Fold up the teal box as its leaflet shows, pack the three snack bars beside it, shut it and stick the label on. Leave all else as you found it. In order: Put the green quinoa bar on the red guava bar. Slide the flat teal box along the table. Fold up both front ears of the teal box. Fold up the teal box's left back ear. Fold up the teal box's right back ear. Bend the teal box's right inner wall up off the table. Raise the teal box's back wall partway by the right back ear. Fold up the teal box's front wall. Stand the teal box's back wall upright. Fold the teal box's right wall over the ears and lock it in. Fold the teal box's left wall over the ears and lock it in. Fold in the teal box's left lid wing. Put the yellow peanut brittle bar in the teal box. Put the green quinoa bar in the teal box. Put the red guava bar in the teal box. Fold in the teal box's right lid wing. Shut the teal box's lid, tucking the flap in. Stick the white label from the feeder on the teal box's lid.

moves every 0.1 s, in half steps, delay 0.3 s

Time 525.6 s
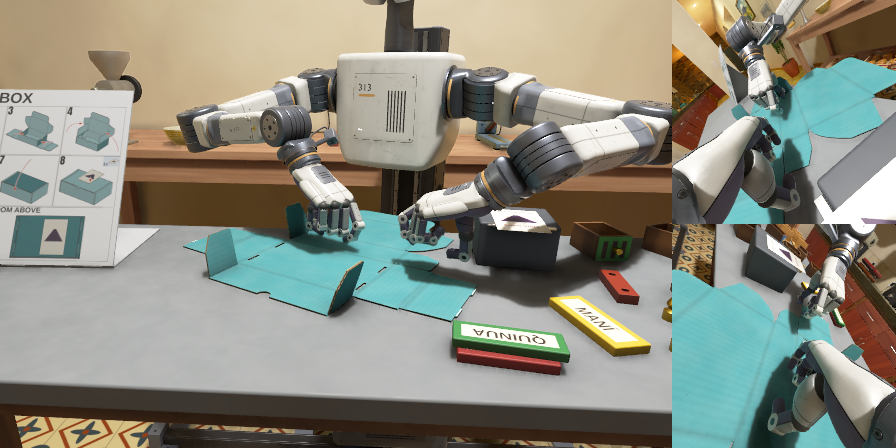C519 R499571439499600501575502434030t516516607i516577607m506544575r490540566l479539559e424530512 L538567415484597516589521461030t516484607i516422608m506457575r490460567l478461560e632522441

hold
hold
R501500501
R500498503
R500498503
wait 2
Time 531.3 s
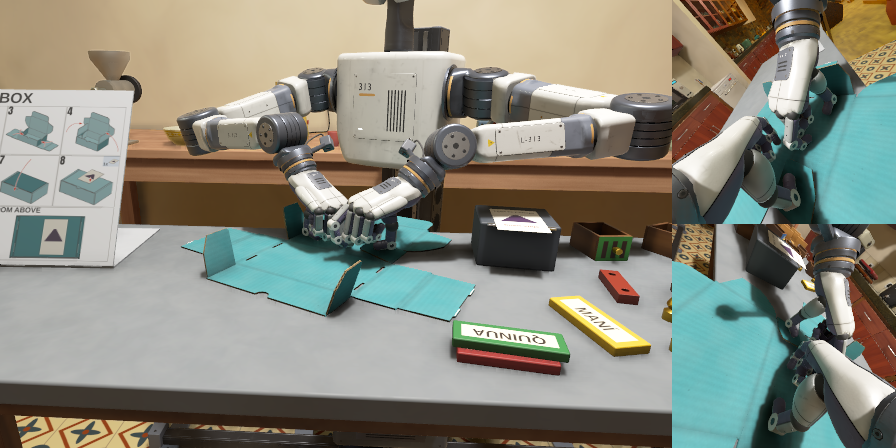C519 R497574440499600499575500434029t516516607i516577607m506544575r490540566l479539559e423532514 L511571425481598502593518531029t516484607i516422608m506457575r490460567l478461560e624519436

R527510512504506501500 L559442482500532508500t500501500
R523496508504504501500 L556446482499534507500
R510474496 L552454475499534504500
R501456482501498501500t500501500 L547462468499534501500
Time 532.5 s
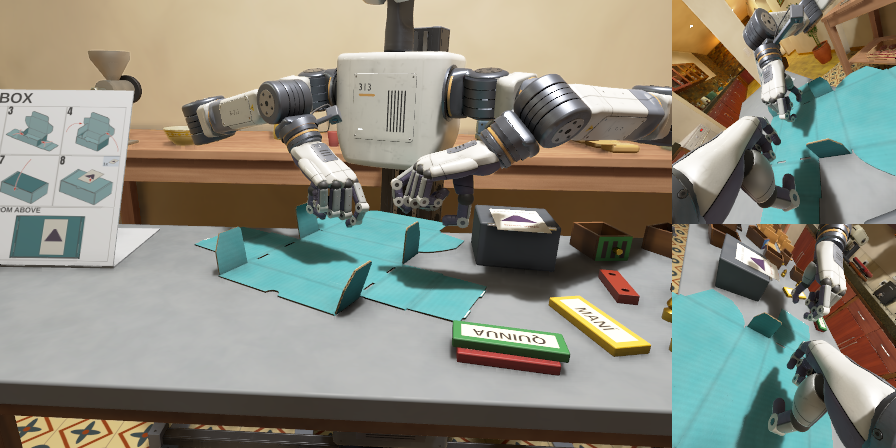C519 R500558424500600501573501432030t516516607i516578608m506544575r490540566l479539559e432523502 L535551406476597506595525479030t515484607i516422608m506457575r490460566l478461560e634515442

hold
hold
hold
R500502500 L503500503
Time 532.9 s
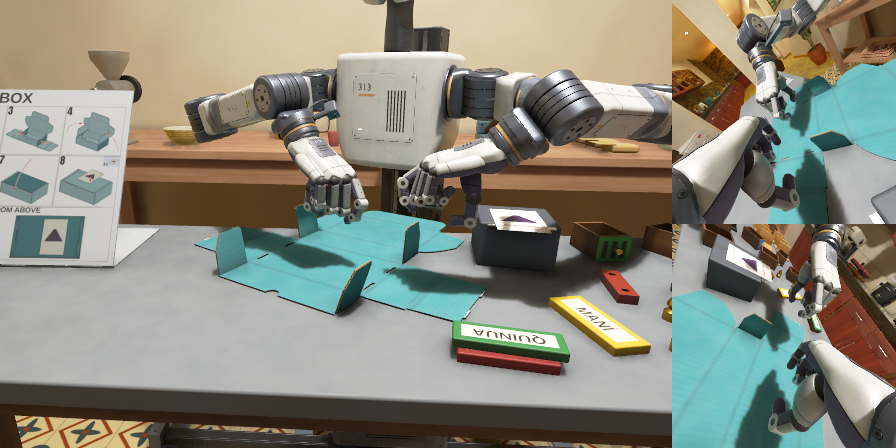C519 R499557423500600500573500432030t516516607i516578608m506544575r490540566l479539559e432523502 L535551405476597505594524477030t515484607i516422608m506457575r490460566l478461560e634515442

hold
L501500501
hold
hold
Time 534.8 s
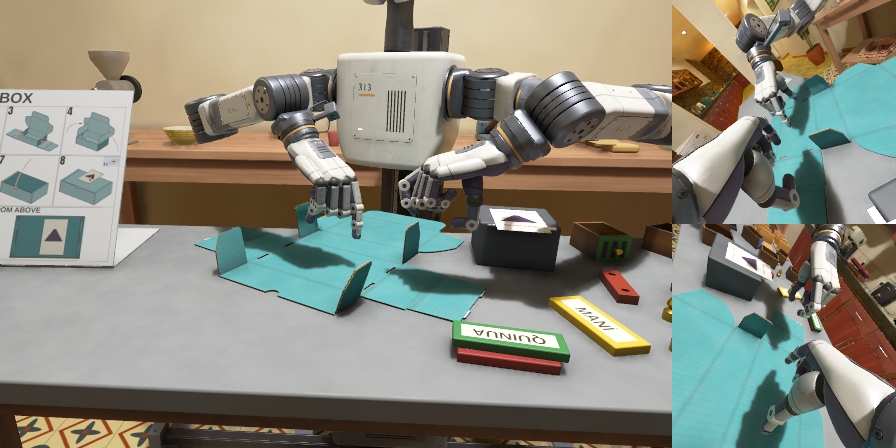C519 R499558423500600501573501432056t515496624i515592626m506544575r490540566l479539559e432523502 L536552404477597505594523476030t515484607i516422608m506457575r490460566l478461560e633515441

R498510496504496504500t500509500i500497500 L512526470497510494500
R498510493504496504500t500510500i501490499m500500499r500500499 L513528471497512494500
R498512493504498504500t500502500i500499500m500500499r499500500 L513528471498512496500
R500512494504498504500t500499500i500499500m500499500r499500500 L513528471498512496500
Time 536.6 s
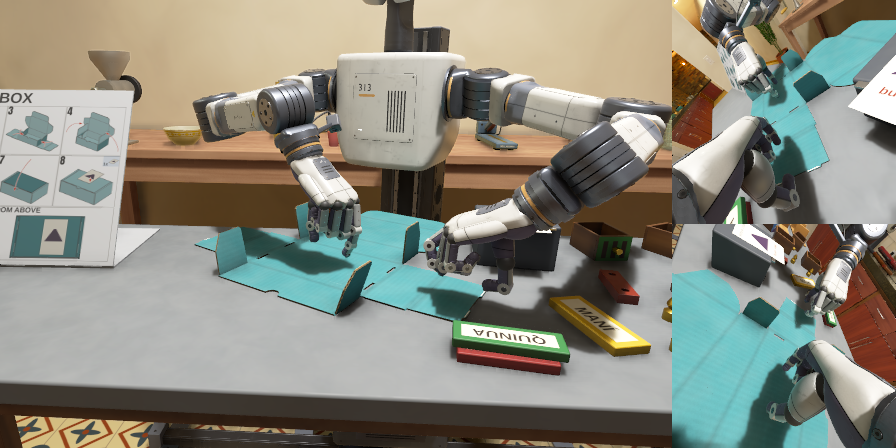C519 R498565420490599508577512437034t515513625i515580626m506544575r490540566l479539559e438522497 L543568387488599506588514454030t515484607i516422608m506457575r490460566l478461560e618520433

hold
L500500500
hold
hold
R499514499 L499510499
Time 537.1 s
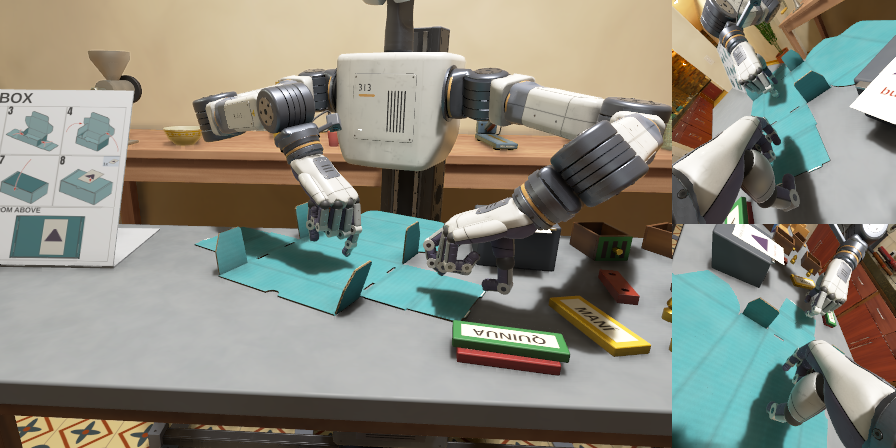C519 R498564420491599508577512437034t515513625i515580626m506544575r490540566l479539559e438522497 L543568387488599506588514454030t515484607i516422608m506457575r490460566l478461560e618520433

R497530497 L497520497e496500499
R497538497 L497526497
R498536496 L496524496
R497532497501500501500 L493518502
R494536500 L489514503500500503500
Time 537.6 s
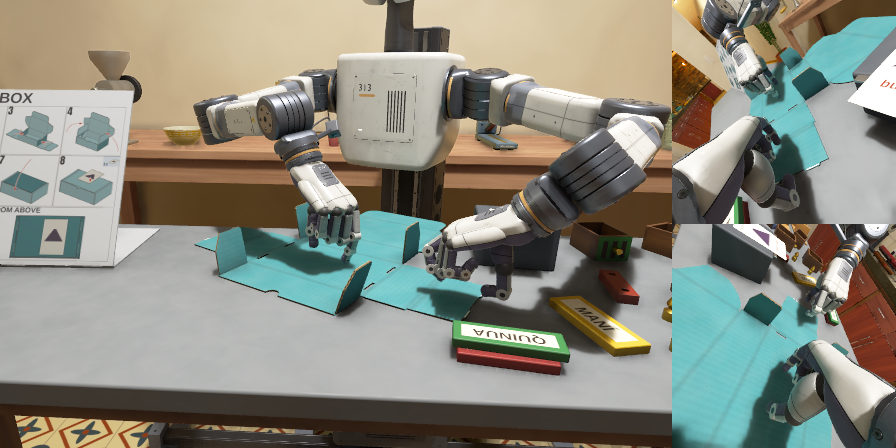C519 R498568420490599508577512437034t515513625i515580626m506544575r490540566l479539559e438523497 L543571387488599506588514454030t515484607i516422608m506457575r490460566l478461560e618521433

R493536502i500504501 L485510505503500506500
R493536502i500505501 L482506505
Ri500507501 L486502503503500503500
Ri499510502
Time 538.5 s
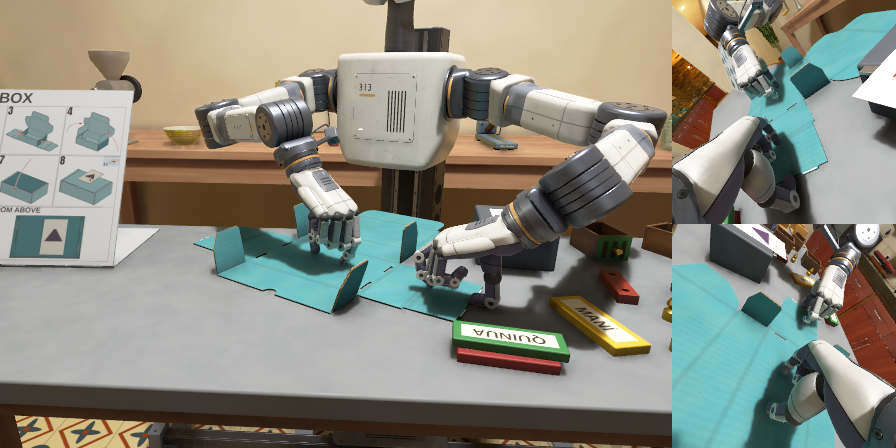C519 R499569419493600505577509437030t515513625i516573624m506544575r490540566l479539559e438526498 L540573389484599507588517455031t516485607i516422608m506457575r490460566l478461560e617523433

Ri499521501 L490506502
Ri499522501
Ri499524500
Ri499525500 Lt501496498
Ri499526499
Ri499527499 L492504500
Ri498528499 L492492500503500503500t501496498
Ri498529499 L490476502504500504500
Ri498530498 L486464503504500507500
Ri498531498 L480462506506502508500t501496498
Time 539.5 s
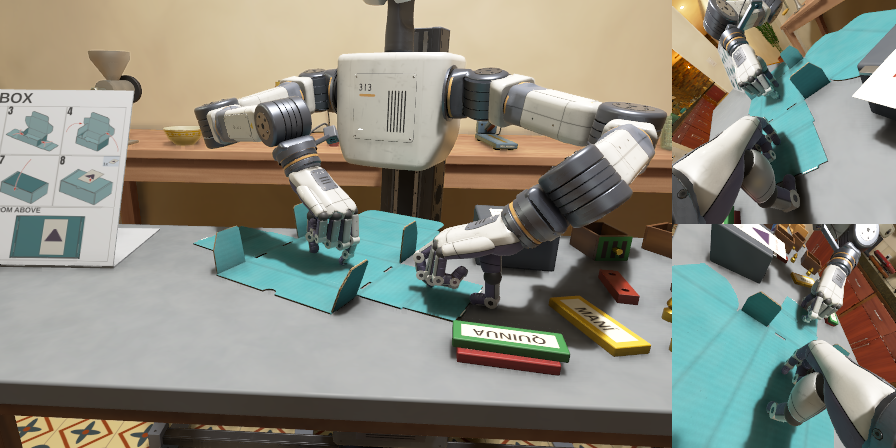C519 R498569419493600505577509437030t515513625i516574625m506544575r490540566l479539559e438526498 L540573389484598507588517455031t516485608i516422608m506457575r490460566l478461560e617523433

Ri498531497 L475464512507502510500
Ri498532496 L468468516507500510500t501496498
Ri498533496 L469474515506500508500
Ri498534496 L479484508506502506500e499490499
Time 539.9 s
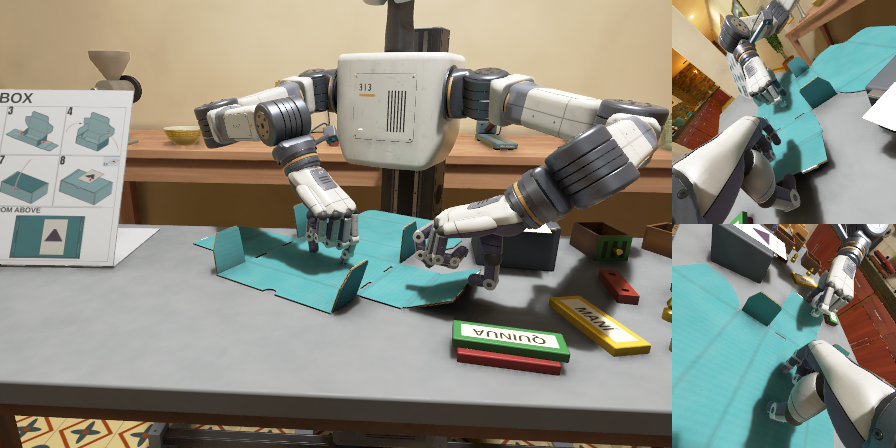C519 R498569419493600505577509437031t515513625i516575625m506544575r490540566l479539559e438526498 L539565390480598509587522455030t516484607i516422608m506457575r490460566l478461560e617522433

Ri498533496 L508512488501502499500
L539544468497500492500t501501500
Ri501518497 L540574469498500490500
Ri501514498 L522588480t501504501
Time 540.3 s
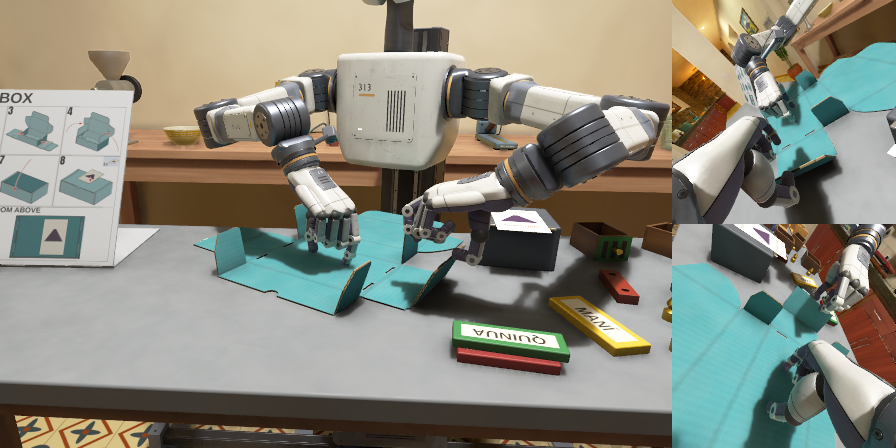C519 R498569419493600505577509437037t515513625i514586625m506544575r490540566l479539559e438526498 L534558392475596512585527455026t516480605i516422608m506457575r490460566l478461560e617520433

Ri502512499 L500570494
Ri502511499
Ri502511500
Ri502509500 L489504503
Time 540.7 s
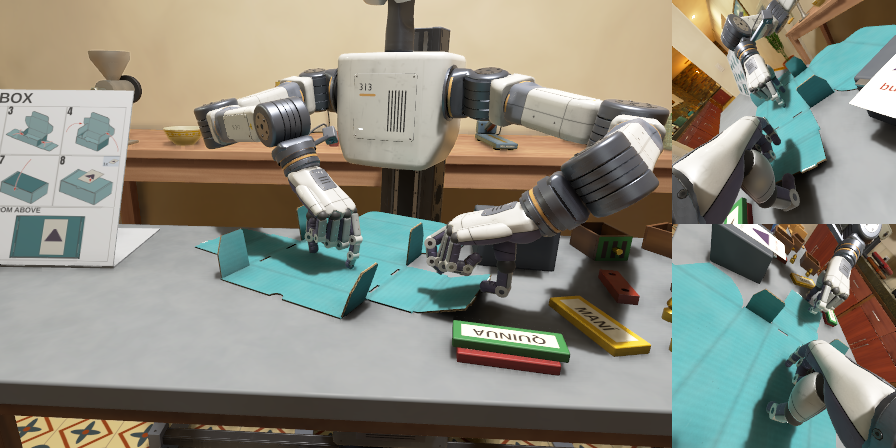C519 R498569419493600504577508437038t515513625i513590625m506544575r490540566l479539559e437526498 L543570387480598509587522456030t515485607i516422608m506457575r490460566l478461560e617522433

Ri502508500
Ri502507500 Lt501496498
Ri502506500
Ri502505500 Lt500495498
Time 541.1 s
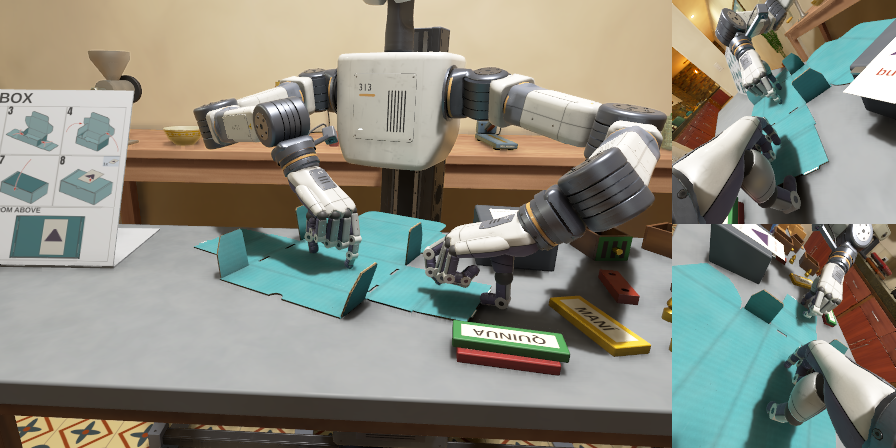C519 R498569419494600504577507437037t515513625i514587625m506544575r490540566l479539559e437526498 L542572387480598510587522455032t516486608i516422608m506457575r490460566l478461560e617523433

Ri502505500
Ri502505501
hold
R496536502i502506501 L496504499500500500500
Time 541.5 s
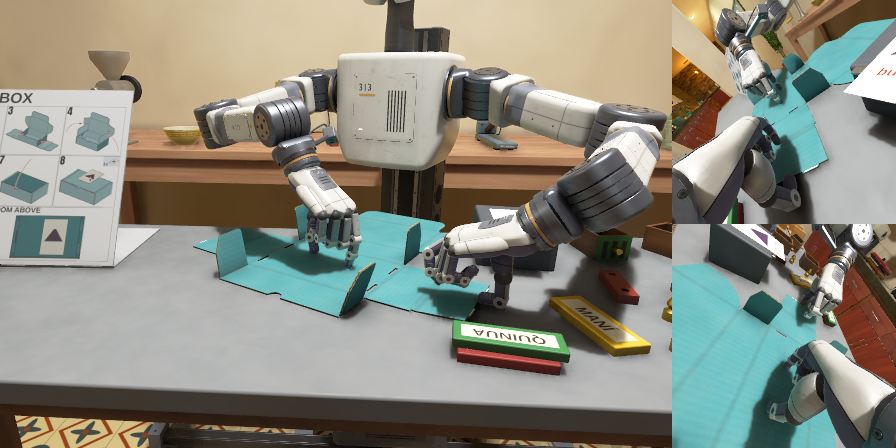C519 R498569419494600504577508437035t515513625i515584625m506544575r490540566l479539559e437526498 L542572387480598510587522455030t517484607i516422608m506457575r490460566l478461560e617523433

R496534502i502506501 L501506496500498497500
L504508493498496496500t499498499
Ri501505501 L500512494497498494500
R497534503i501504500 L493512499497500494500t499500500
L486510503498500496500t500501500
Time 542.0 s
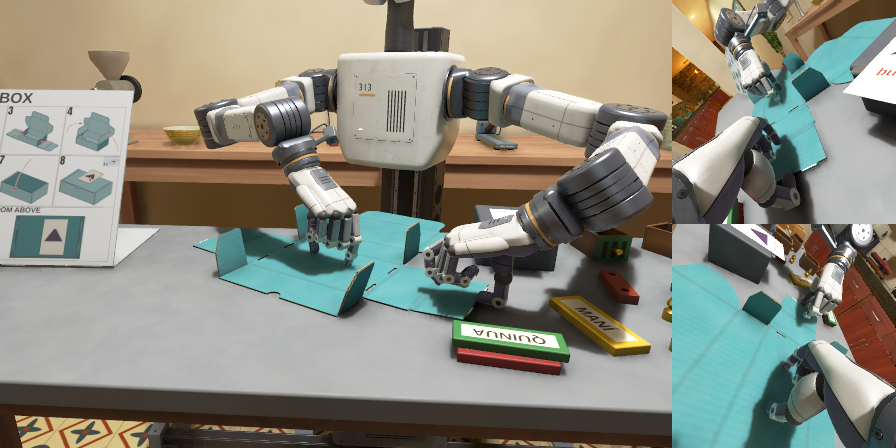C519 R498569419493600504577508437035t515513625i515582626m506544575r490540566l479539559e438526498 L542572387481598509587521456028t516482606i516422608m506457575r490460566l478461560e617523433

Ri501503500 L485506505t500501500
Lt500501500
Ri500506501
hold
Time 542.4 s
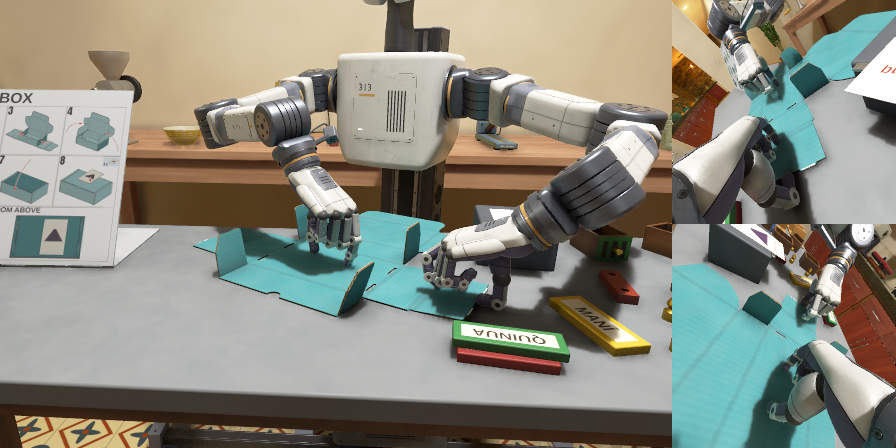C519 R498569419493600505577508437034t515513625i515582625m506544575r490540566l479539559e438526498 L542573387484598507588517456028t516483606i516422608m506457575r490460566l478461560e617523434

Ri500507501 L496506499
hold
Ri500508501 L494494500501500501500
L492480500504500504500
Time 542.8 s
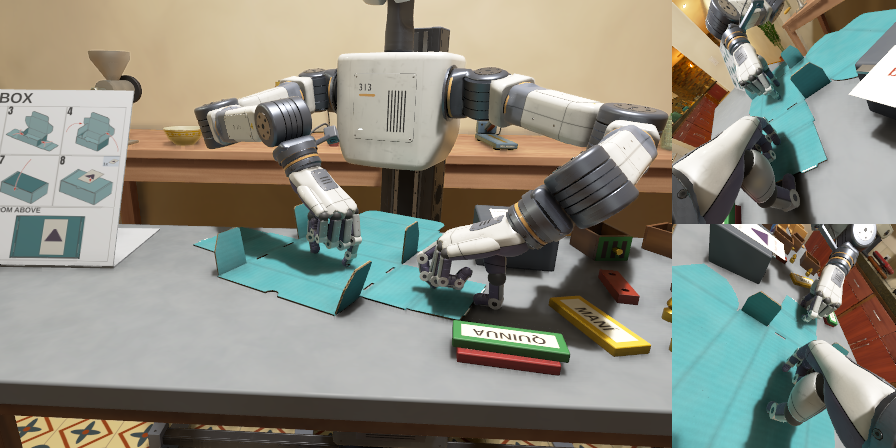C519 R499569419493600505577508437033t515513625i515579625m506544575r490540566l479539559e438526498 L541573388484599507588517456030t516484607i516422608m506457575r490460566l478461560e617523434

Ri500509501 L489470503504500507500
L486470503504500507500e504488501
L482468508504500507500t501499499e503488500
Ri501510501 L478468509504500507500e501490499
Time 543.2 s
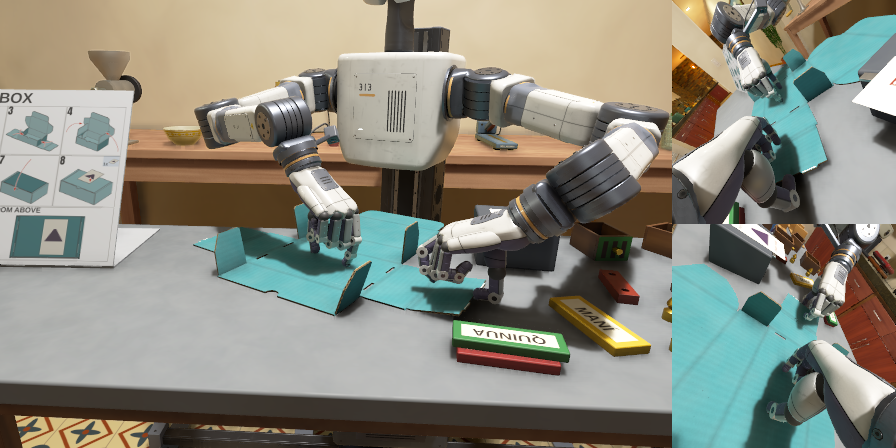C519 R499569419493600505577509437033t515513625i515578625m506544575r490540566l479539559e438526498 L540569389482598508588520457030t515485607i516422608m506457575r490460566l478461560e618522434

L472472512506500508500e499498499
Ri500510500 L469476515507500510500t501499499e499498499
Ri500510500 L475486512
Ri500510500
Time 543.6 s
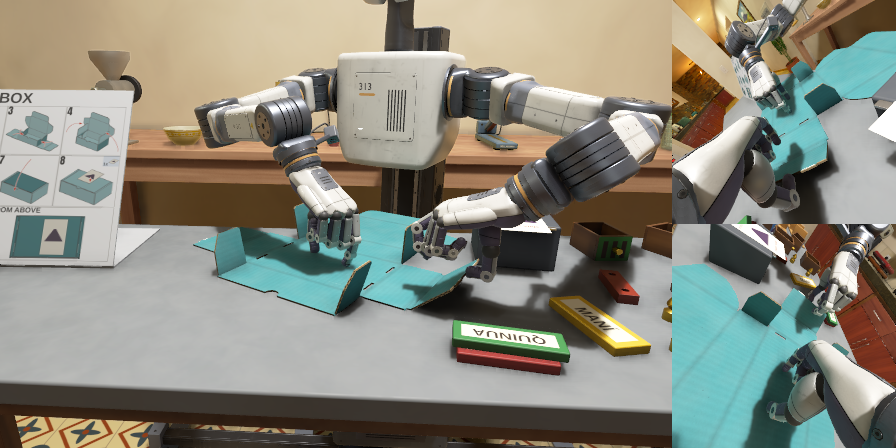C519 R498569419493600505577508437033t515513625i515579626m506544575r490540566l479539559e438525498 L537563390478597510587524457030t516484607i516422608m506457575r490460566l478461560e618520434

Ri500510500
hold
Lt500501500
Ri500511501 L497506497
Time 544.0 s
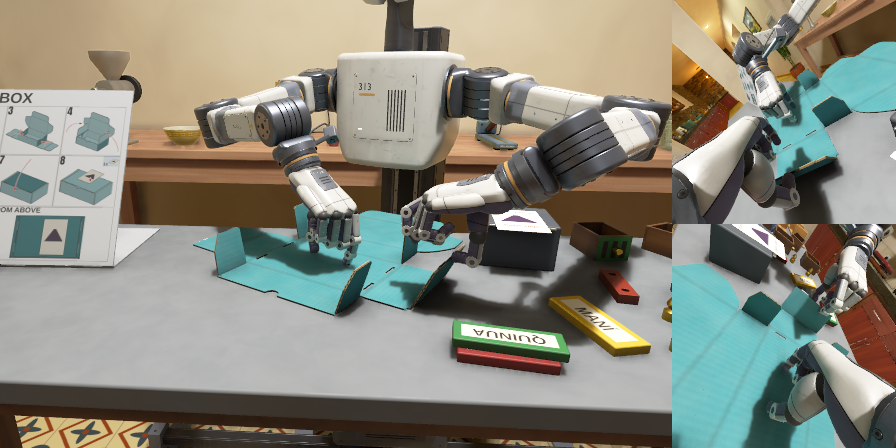C519 R498569419493600505577509437033t515513625i515580625m506544575r490540566l479539559e438525498 L534559393474596512586528458029t516483606i516422608m506457575r490460566l478461560e618520433

hold
Lt500501500
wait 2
L501502493500502500500t501501500
L508502491500502497500
Ri500512500 L526522478498502493500
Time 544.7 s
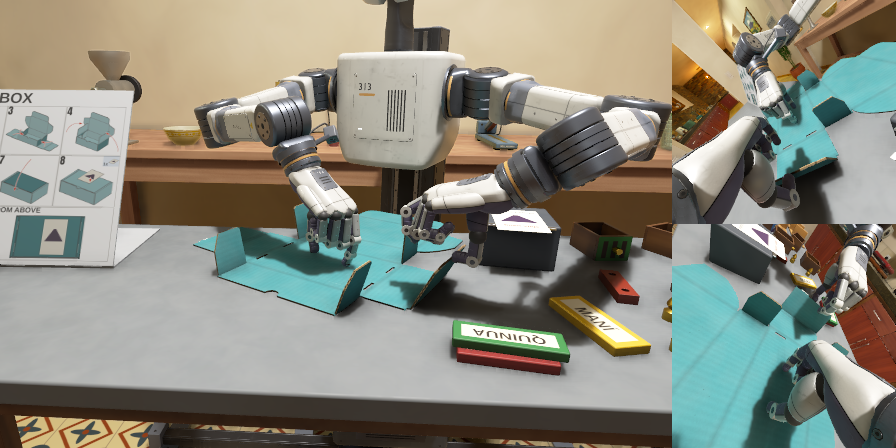C519 R498569419493600505577509437033t515513625i515580625m506544575r490540566l479539559e438525498 L534559393474596512586528458030t516484607i516422608m506457575r490460566l478461560e618520433

L542550468496500490500
L535568472497500492500
L518570484
Ri500508501 L504548493t499500500
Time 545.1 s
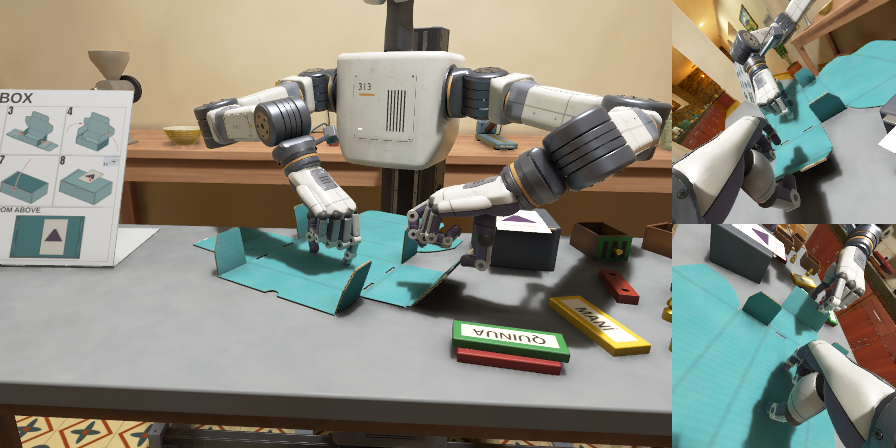C519 R498569419493600505577508437034t515513625i515582625m506544575r490540566l479539559e438525498 L539563390478597510587524456030t516484607i516422608m506457575r490460566l478461560e618520433

hold
Ri500507501 Lt499499500
hold
L496504496t500498499
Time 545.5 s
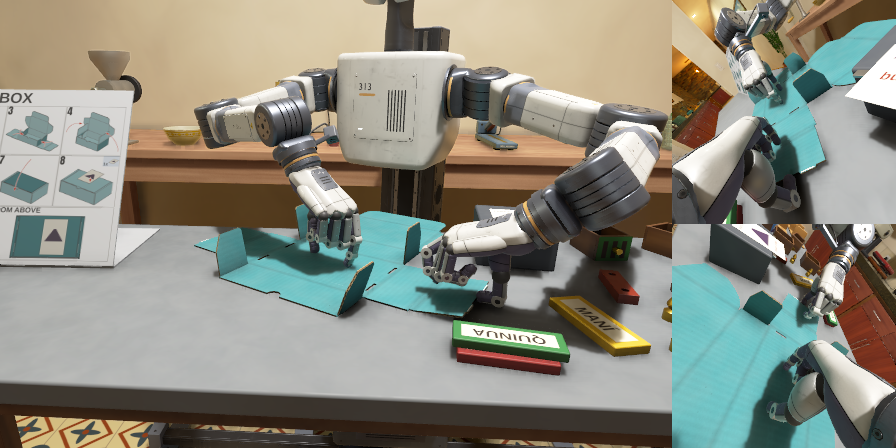C519 R498569419493600505577508437035t515513625i515582626m506544575r490540566l479539559e438525498 L542572388480598510587522456031t516485607i516422608m506457575r490460566l478461560e617524434

Ri501506500
hold
hold
Ri501505500
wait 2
Ri501504501 L486500503506500511500
L475496509512500522500
Ri500505501 L471494513510500521500
R496532502i500510501 L468488514507502513500e499502501
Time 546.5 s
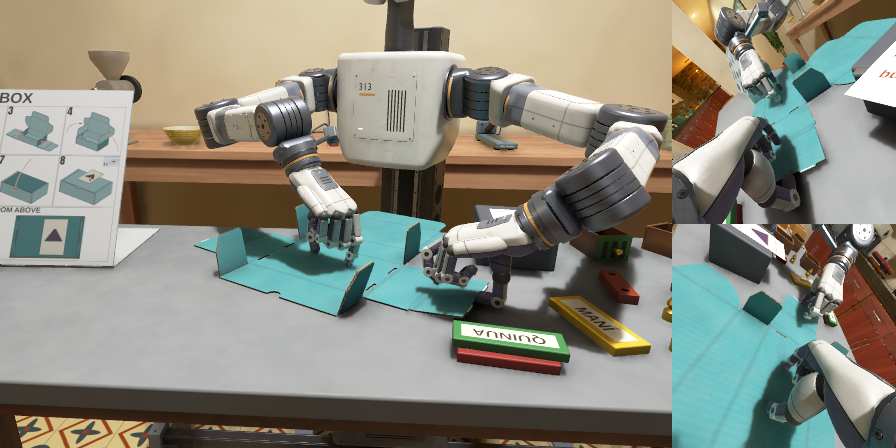C519 R499569419493600505577508437034t515513625i515582625m506544575r490540566l479539559e438526498 L542572388480598510587522456030t516484607i516422608m506457575r490460566l478461560e617524434

Ri499515501 L472470512506502511500e500490497
Ri499520502 L475450512506500511500
Ri498525502 L472438515506500508500t501498500
Ri498528502 L465432519
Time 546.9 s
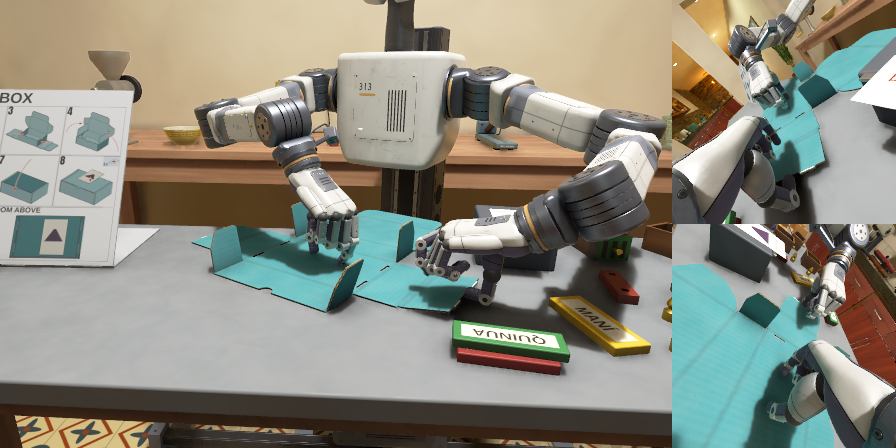C519 R498569419492600505577509437028t515513625i516569624m506544575r490540566l479539559e438525498 L538570390469594515584534458030t516484607i516422608m506457575r490460566l478461560e618526434

Ri498529501 L457434522t501499500
Ri498529500 L451440525
Ri499526498 L444452530
L439462533e487484493
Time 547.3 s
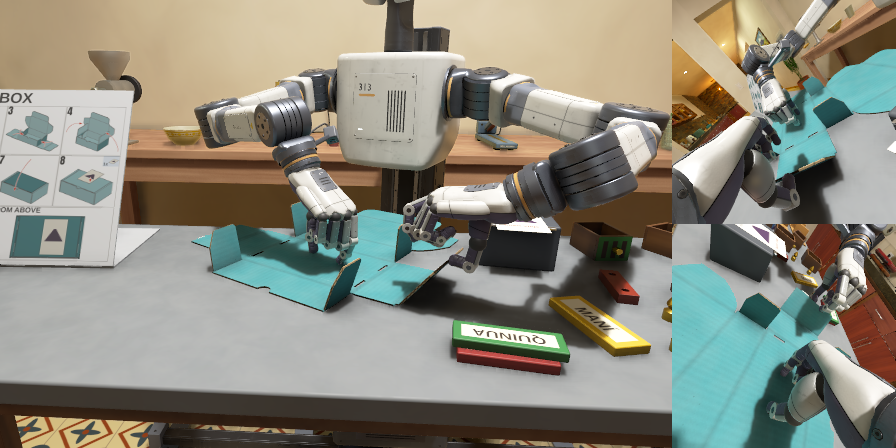C519 R498569419492600506577510437029t515513625i516571625m506544575r490540566l479539559e438525498 L532558394464592518582540458029t516483607i516422608m506457575r490460566l478461560e618523434

Ri500512498 L434474537501500501500e481488491
Ri501502500 L430486538e480492492
Ri502494501 L427500541503500503500
Ri502489502 L427512541503500506500
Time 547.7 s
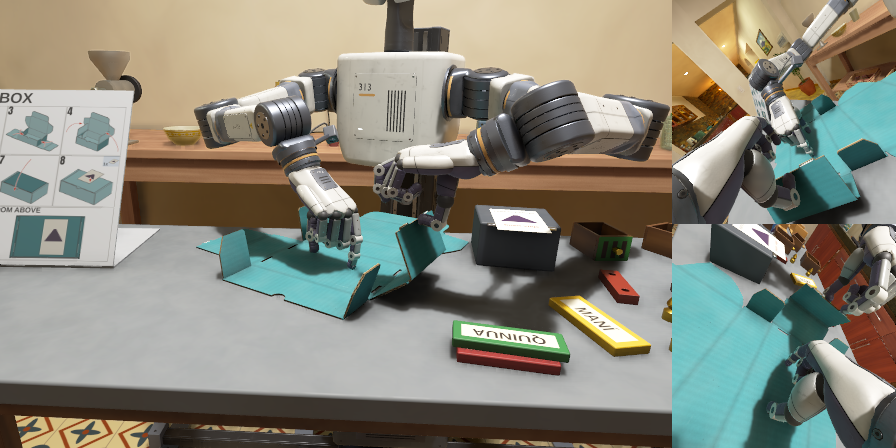C519 R498569419493600505577508437041t515513625i514596625m506544575r490540566l479539559e438526498 L521546401464592518582540458029t516483607i516422608m506457575r490460566l478461560e616519432

Ri503485502 L448514528t500501500
Ri503481502
Ri503478502 L517490485500498497500
Ri503476502 L546476466497500492500
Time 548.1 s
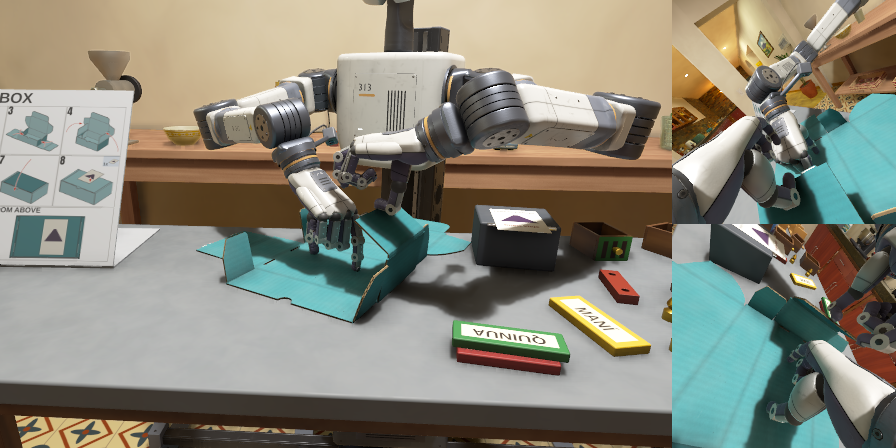C519 R498569419494600504577507437044t515513625i513600623m506544575r490540566l479539559e438526498 L505545411462591519581542459029t516483607i516422608m506457575r490460567l478461560e610520430

Ri503476501 L568468452493500485500t499501500e521464504
Ri503480500 L576470446490500479500e517460502
L578472444487500473500e514456502
Ri501497501 L571478449487500471500e504460498
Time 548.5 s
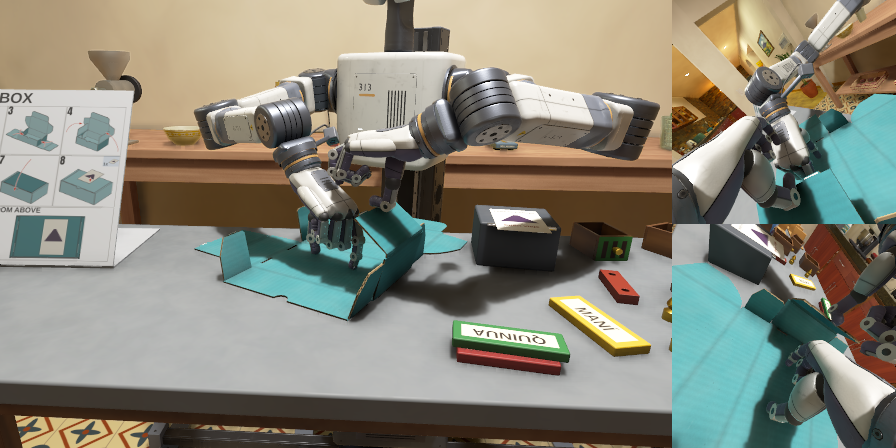C519 R499569419494600504577507437038t515513625i514588624m506544575r490540566l479539559e438526498 L508542409464592518582540459029t517483607i516422608m506457575r490460566l478461560e611518430

Ri500505503 L544486465491500478500
Ri499511504 L515496484496500490500
Ri499515504
Ri498518503
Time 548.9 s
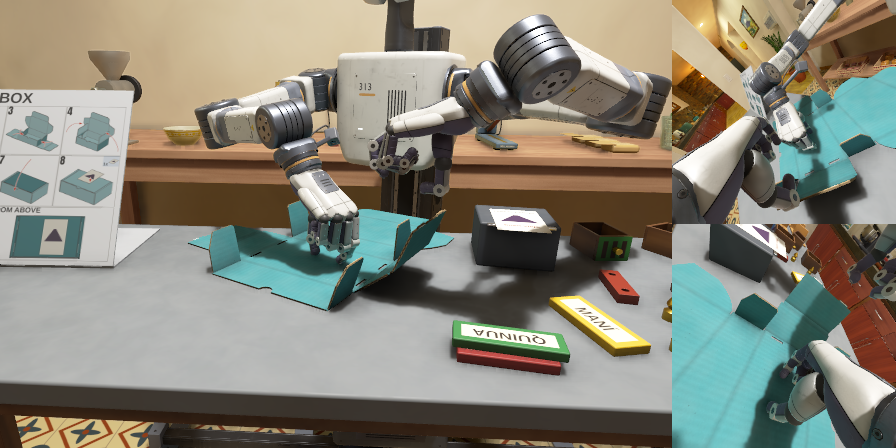C519 R499570419492600506577509437025t515513625i517563622m506544575r490540566l479539559e438526498 L525537399480598509587522456030t516484607i516422608m506457575r490460566l478461560e614510431

Ri498522503
Ri497524503
Ri497527502
Ri497528501 L498506493
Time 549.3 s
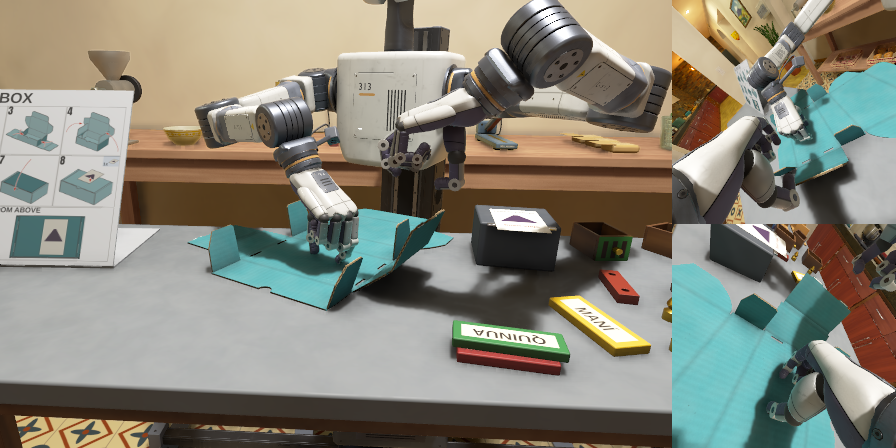C519 R498569419492599506577510437026t515513625i517565624m506544575r490540566l479539559e438525497 L527536397484599507588517456030t516484607i516422608m506457575r490460566l478461560e614509431

Ri498528500 L498508490
Ri498524499
hold
Ri501507499
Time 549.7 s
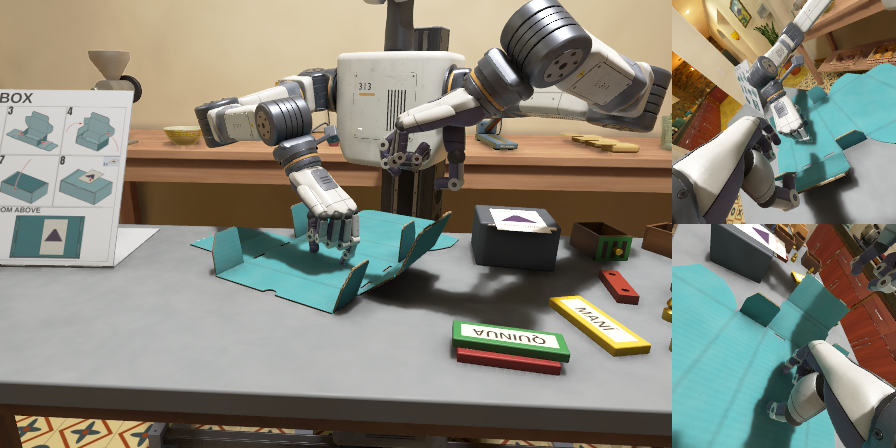C519 R498569419492600506577509437033t515513625i515578625m506544575r490540566l479539559e438525498 L527536397484599507588517455030t516484607i516422608m506457575r490460566l478461560e614509431

Ri502496501
Ri503489502
Ri504484503
Ri504480503
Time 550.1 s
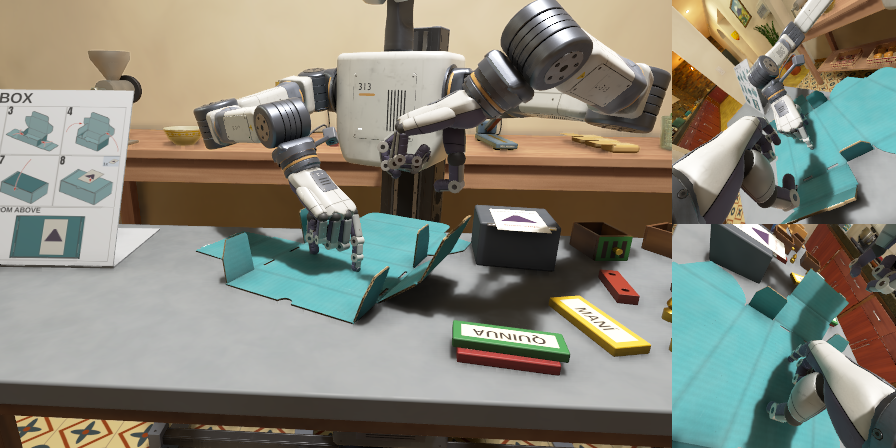C519 R498569419493600504577508437045t515513625i512602623m506544575r490540566l479539559e438526498 L527536396484599507588517456030t516484607i516422608m506457575r490460566l478461560e613509431

Ri505477502
Ri505474502
Ri504475501
R494528506507500507500i503480500
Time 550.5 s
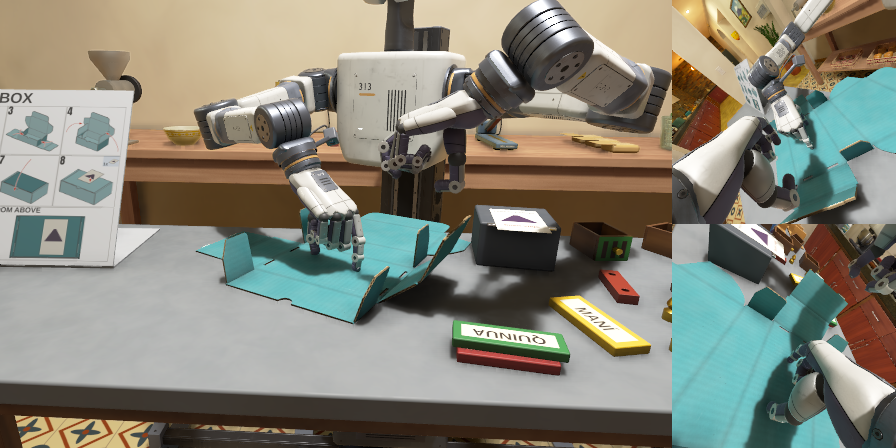C519 R499569418494600504577507437043t515513625i513598624m506544575r490540566l479539559e438526498 L527536396484598507588517456030t516484607i516422608m506457575r490460566l478461560e614509431

R494526506506500506500i502487500
R496520507504500501500i500496500
R496516507503498500500i499504501
R496514507500498500500i499509502
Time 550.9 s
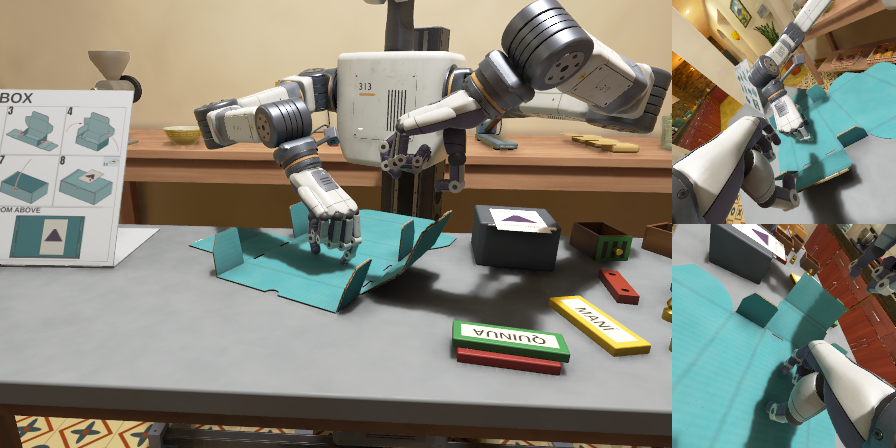C519 R499569419494600504577508437028t515513625i517569624m506544575r490540566l479539559e438526498 L527536396484598507588517456030t516484607i516422608m506457575r490460566l478461560e613509431

R497514506500500500500i499512502
R499518504500500500500i499514503
R500522503499500499500i498516502
R499526501499500499500i498516502
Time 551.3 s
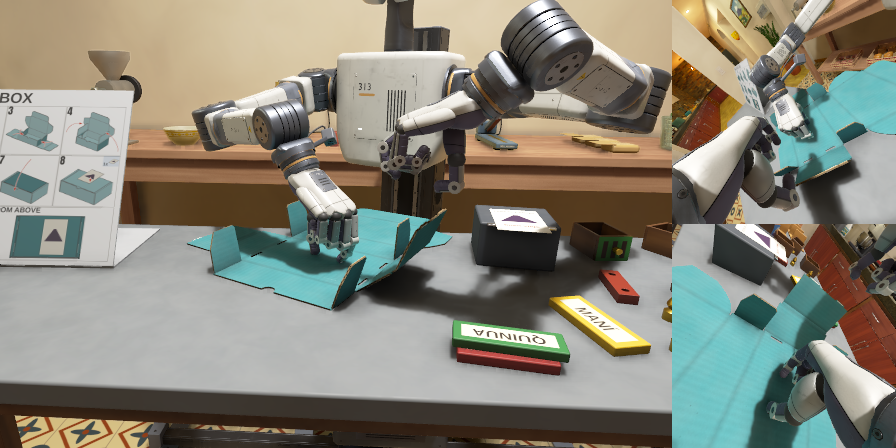C519 R498570420495600503578506437027t515513625i517566623m506544575r490540566l479539559e436527499 L527537396484598507588517456030t516484607i516422608m506457575r490460566l478461560e613509431

R496528502501500499500i498517501
Ri499515501
Ri499513501
R497528500504500504500
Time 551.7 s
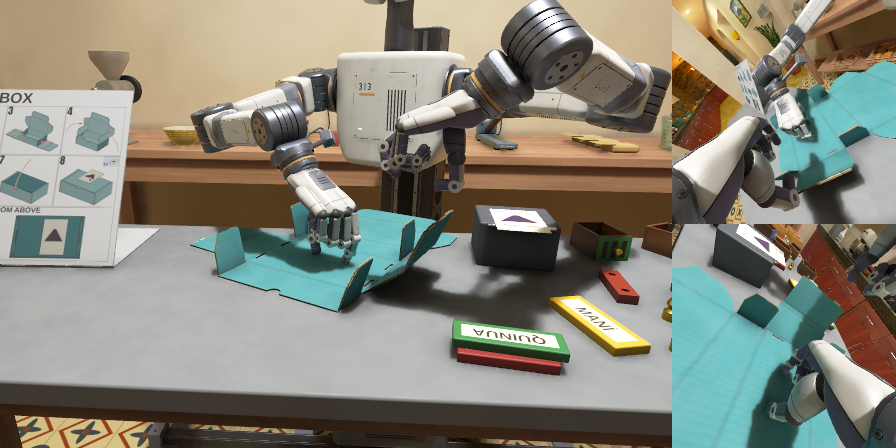C519 R499569420498600500578501437031t515513625i515575625m506544575r490540566l479539559e435528501 L527536397484599507588517456030t516484607i516422608m506457575r490460566l478461560e613509431

Ri500506500
Rt500505500i501498500m500500499
Rt501516498i502484499m500500497r500501498l500500498 Lt501501503i500498504
Rt502526494i503472496r500500497 Lt503507511i499491513
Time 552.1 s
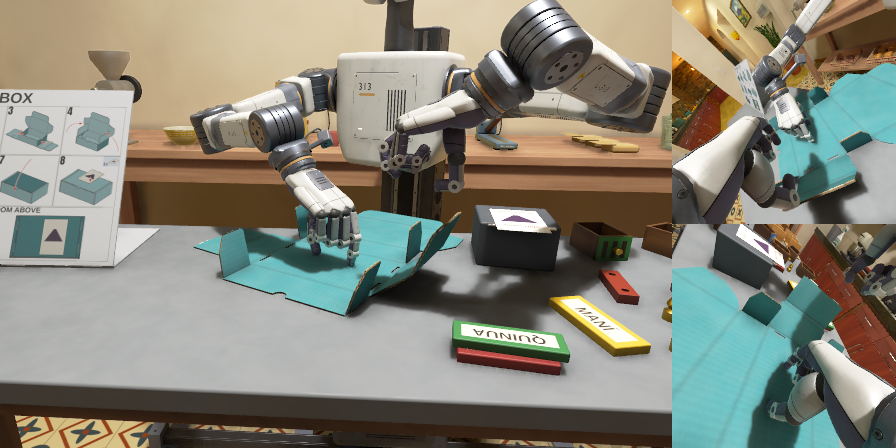C519 R499569420500600500578500437035t515515624i514586626m506544575r490540566l479539559e434529501 L527536397484599507588517456030t516484607i516422608m506457575r490460566l478461560e613509431

Rt502528493i503470495m500500497r500500497l501500497 Lt501516516i498481516
Rt501516495i503473494m500500497r500500497 Lt497524513i500480512
Rt500504499i501490498m500500497r500500497l501501498 Lt500520506i501484504
Ri500498501m500500497r500500497l500500498 Lt499512500i501492499
Rm500500497r500500497l500500498 Lt500505499
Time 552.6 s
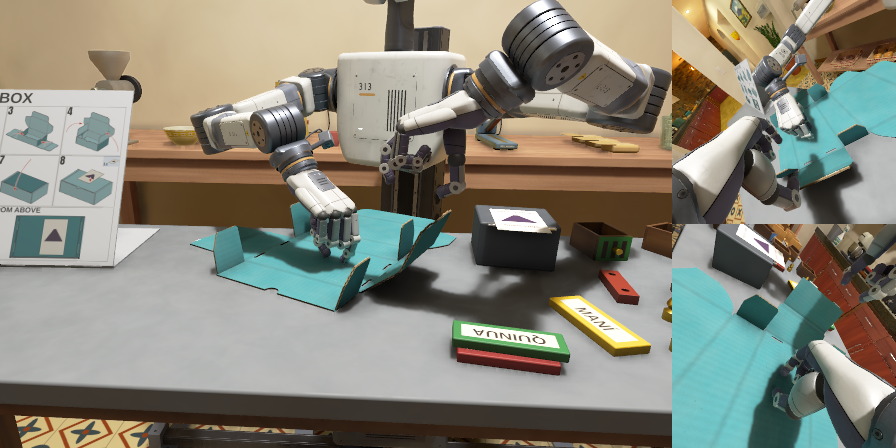C519 R499570420499600500578500438001t517537620i517562622m506544572r490540563l479539557e435529501 L527537396484598507588517456042t518491618i514411621m506457575r490460566l478461560e614509431

Rm500500497l500500498 L499502499
Rm500500497r500501497l500501498
R496516502t499497502i500503502m500500497l500501498
R496504502t499490504i499510504m500500497l500501498
